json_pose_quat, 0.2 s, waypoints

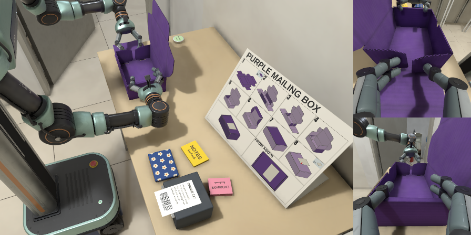R 474 20 888, 3 99 -11, 99 -2 10, 72, tips 0 -45 145, 12 44 147, -12 44 147. L 472 255 851, 0 -85 -53, -100 0 0, 44, tips 0 31 145, 12 -31 146, -12 -30 146. Base. Camera 324 -825 1623, 21 62 -76, 95 -33 -1
{"right": {"position": [0.474, 0.020, 0.888], "rotation": [0.439, -0.507, -0.545, -0.504], "gripper": 0.072, "thumb": [0.000, -0.045, 0.145], "index": [0.012, 0.044, 0.147], "middle": [-0.012, 0.044, 0.147]}, "left": {"position": [0.472, 0.255, 0.851], "rotation": [0.344, 0.616, -0.620, 0.343], "gripper": 0.044, "thumb": [0.000, 0.031, 0.145], "index": [0.012, -0.031, 0.146], "middle": [-0.012, -0.030, 0.146]}, "base": [0.000, 0.000, 0.000]}

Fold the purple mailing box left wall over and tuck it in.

{"right": {"position": [0.473, 0.020, 0.875], "rotation": [0.438, -0.508, -0.542, -0.506], "gripper": 0.071, "thumb": [0.000, -0.044, 0.146]}, "left": {"position": [0.474, 0.229, 0.851], "rotation": [0.344, 0.618, -0.619, 0.342], "gripper": 0.045, "thumb": [0.000, 0.031, 0.146], "index": [0.012, -0.031, 0.147], "middle": [-0.012, -0.030, 0.147]}}
